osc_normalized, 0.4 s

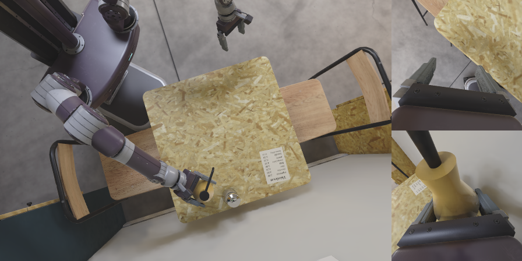R 687 -274 914, 85 1 -53, 1 -100 0, 84. L 500 336 880, 38 -11 -92, -27 -96 1, 94. Camera 591 -178 1855, -5 10 -99, 89 46 0

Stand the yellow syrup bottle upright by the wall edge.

[0.100, -0.427, -0.129, -0.004, -0.014, -0.172, -0.56, 0.001, -0.003, 0.001, 0.000, 0.000, 0.000, -1.00]
